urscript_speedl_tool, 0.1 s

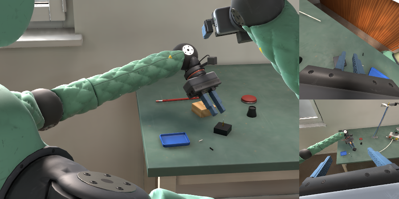R 179 330 1018, -2 49 87, 98 -15 11, 110. L 213 714 1378, 47 61 -63, -81 2 -59, 22. Camera 798, 0 44 90, 100 0 0

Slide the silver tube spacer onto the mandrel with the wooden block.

speedl(in_tool([0.000, 0.001, -0.001, 0.00, 0.00, 0.00]), a=5) # right
rq_move(0) # right
speedl(in_tool([0.006, 0.062, 0.004, -0.71, -0.74, 0.75]), a=5) # left
rq_move(204) # left
